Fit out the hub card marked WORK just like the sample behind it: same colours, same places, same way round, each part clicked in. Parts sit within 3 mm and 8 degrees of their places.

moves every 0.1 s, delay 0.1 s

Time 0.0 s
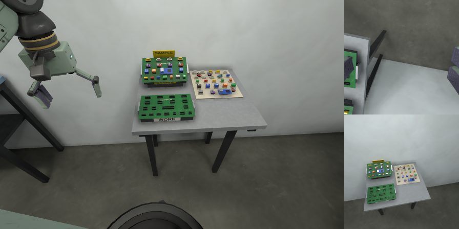C546 R433572331500600500404500473120e411551254

hold
B501499500
B502495500
B504490500
B507485500
B510480500
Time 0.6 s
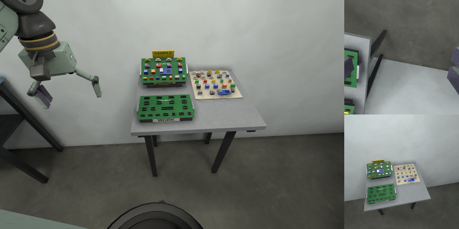C546 R433572331500600500404500473120e412551254

B512476500
B514472500
B515469500
B516465500
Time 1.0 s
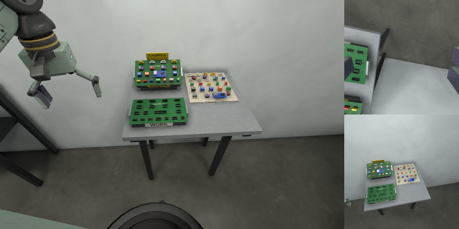C546 R433572331500600500404500473120e411551254

B518462500
B519459500
B520459500
B520458500
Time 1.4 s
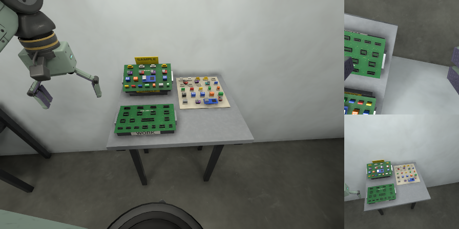C546 R433572331500600500404500473120e411551253

B521456500
B521456499
B520457499
B520458500
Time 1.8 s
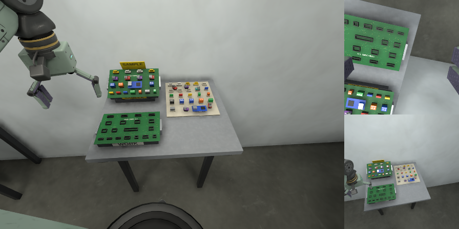C546 R433572331500600500404500473120e411551253

B520459500
B519462500
B517465500
B515468500
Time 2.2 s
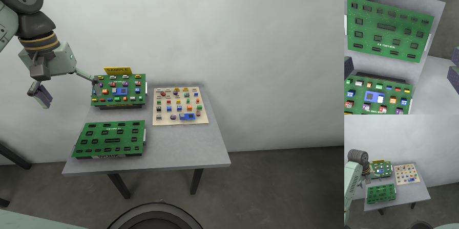C546 R433572331500600500404500473120e411551253

B513472500
B511476500
B509480500
B508485500
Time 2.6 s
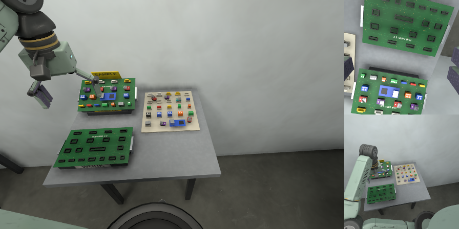C546 R433572331500600500404500473120e411551253

B505490500
B503494500
hold
hold
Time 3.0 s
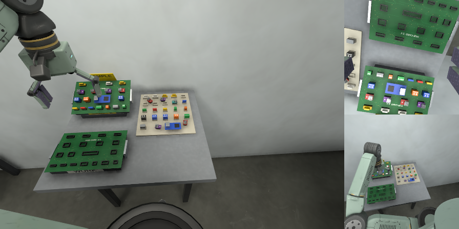C546 R433572331500600500404500473120e411551253

hold
R507501503500497500500e503490499
R517502508500493500500e508477498
R530503514500487500500e512471505
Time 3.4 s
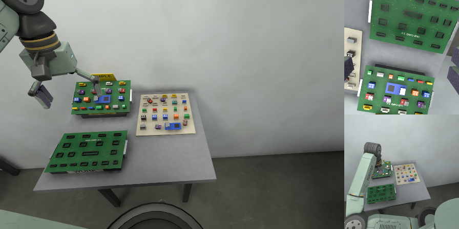C546 R433572331500600500404500472120e412550253

R541504519500482500500e513474516
R549505522500479500500
R551506523500478500500
R551506524501477500500e514490535
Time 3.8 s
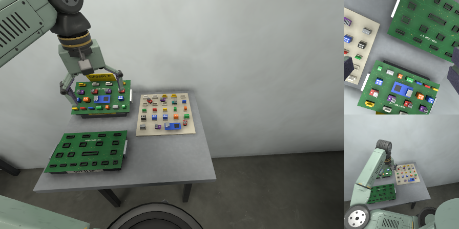C546 R447573338500600500412500452120e417539260

R551505524501477499500e514497539
R551505524501477499500e516500541
R553505524501477499500e518503545
R552506524501478500500e521504544
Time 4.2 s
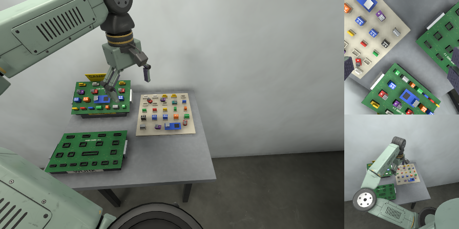C546 R472576350500600500437500422120e424535276

R552506524501478500500e524506545
R551506523500478500500e527506542
R552506524501477499500e531502539
R551506524501478499500e533506538
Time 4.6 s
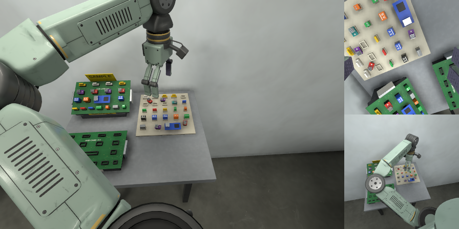C546 R491578359499600500462499407120e435537296

R550505523501478500500e535506536
R544506520501480500500
R534505516501484500500
R521503510501490499500
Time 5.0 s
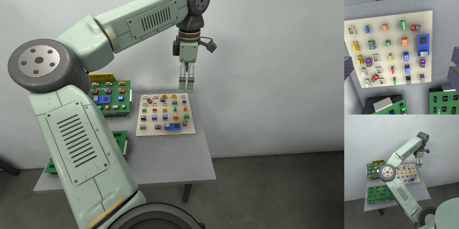C546 R513581369499600499495499400120e450539311

R509502505501496499500
R502501502
hold
hold
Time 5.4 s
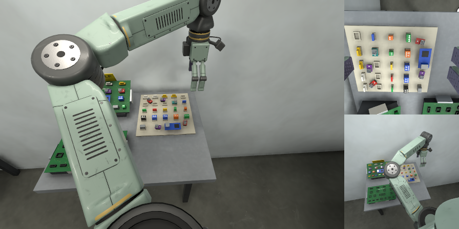C546 R521582373500600500508500400120e455538314

R495504497500501500460
R489508494500501500460
R480515489500502500460
R473521485500503500460
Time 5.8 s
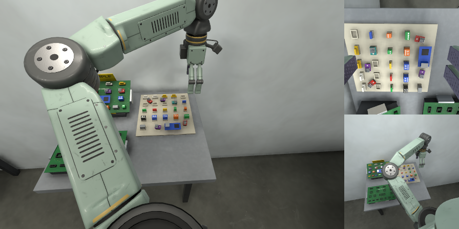C546 R518585371500600500506500400109e452539313

R468528483500504500460
R466532482499504500460
R466534482499504500460
R466535481500504500460
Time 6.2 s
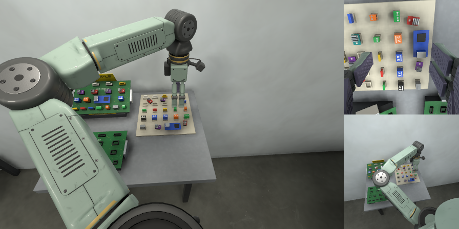C546 R504597364500600500501500400073e439545305

R467533482500504500460
R467533482499504500461
R471530484499504500500
R477525487500503500500
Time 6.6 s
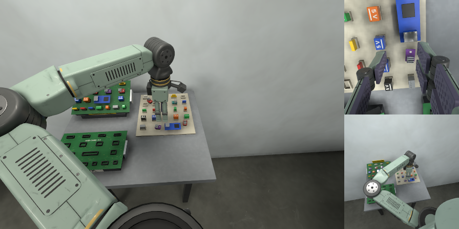C546 R490612356500600500495500400037e426553294

R486517492
R494510497
R498504500
hold
